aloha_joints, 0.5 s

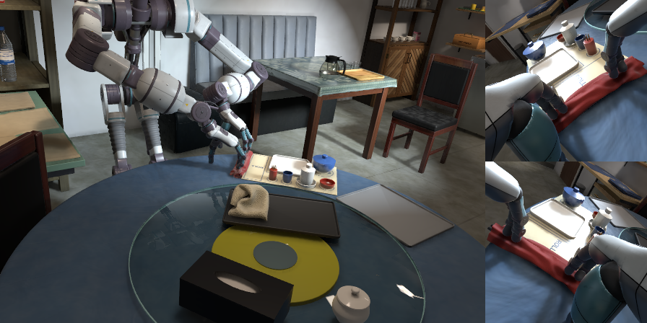R joints 107 17 -116 89 67 -27 35, 685 168 38, -9 6 -99, 57 82 0, 95, tips 21 0 153, 30 115 155, 6 116 154. L joints 44 53 -50 127 12 -95 99, 564 269 38, 6 -6 -100, -74 -68 0, 95, tips 21 0 153, 30 -116 155, 6 -115 154. Torso joints 484. Base. Camera 2048 -608 794, -76 48 -43, 49 86 9
[0.765, 0.930, -0.865, 2.211, 0.212, -1.666, 1.726, 0.80, 0.021, 0.000, 0.153, 0.030, -0.116, 0.155, 0.006, -0.115, 0.154, 1.862, 0.294, -2.026, 1.560, 1.170, -0.467, 0.613, 0.80, 0.021, 0.000, 0.153, 0.030, 0.115, 0.155, 0.006, 0.116, 0.154, 0.484, 0.000, 0.000, 0.000]

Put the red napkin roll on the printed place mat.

[0.761, 0.928, -0.867, 2.207, 0.207, -1.661, 1.727, 0.80, 0.021, -0.001, 0.153, 0.030, -0.115, 0.155, 0.006, -0.116, 0.154, 1.857, 0.293, -2.026, 1.557, 1.167, -0.465, 0.613, 0.80, 0.021, 0.000, 0.153, 0.030, 0.115, 0.155, 0.006, 0.116, 0.154, 0.484, 0.000, 0.000, 0.000]
